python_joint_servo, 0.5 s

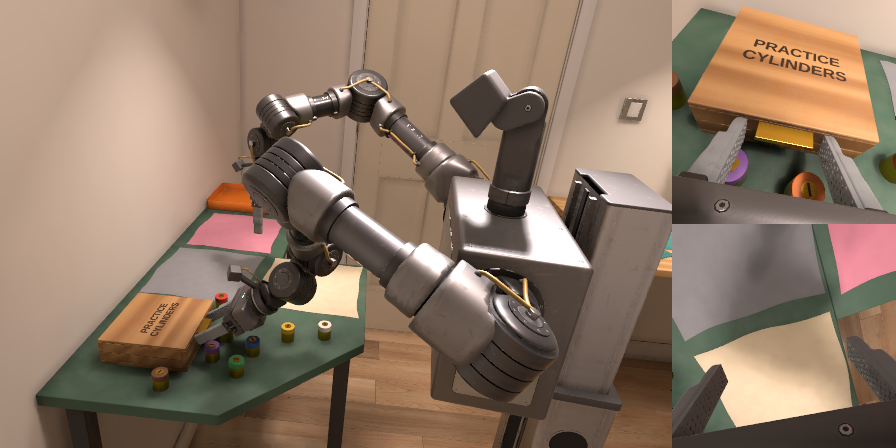R joints 126 29 -128 90 -72 31 145, 569 -304 151, 0 0 -100, 0 -100 0, 110. L joints 115 -18 -133 110 -73 -33 49, 576 33 50, 81 10 -57, 12 -99 0, 67. Torso joints 598. Base. Camera 204 772 642, 15 -90 -40, -98 -19 7
right.servo_j([2.206, 0.510, -2.236, 1.563, -1.256, 0.547, 2.526])
right.gripper.move(0.110)
left.servo_j([2.012, -0.322, -2.325, 1.918, -1.280, -0.582, 0.851])
left.gripper.move(0.067)
torso.move(0.598)
base.move(0.000, 0.000, 0.000)

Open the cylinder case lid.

left.servo_j([2.011, -0.322, -2.325, 1.917, -1.279, -0.583, 0.850])
left.gripper.move(0.061)
